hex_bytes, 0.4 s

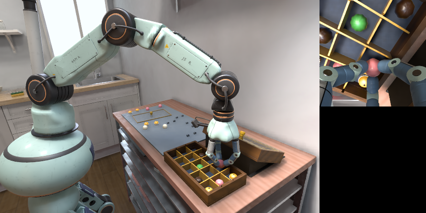R 173 368 491, -1 100 0, 90 1 44, 17, tips 0 -16 146, 15 8 146, -14 8 147. Base. Camera 425, -2 32 95, 100 8 0

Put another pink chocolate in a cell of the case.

80280988280080183BFC4800800800800800800800800800800800800
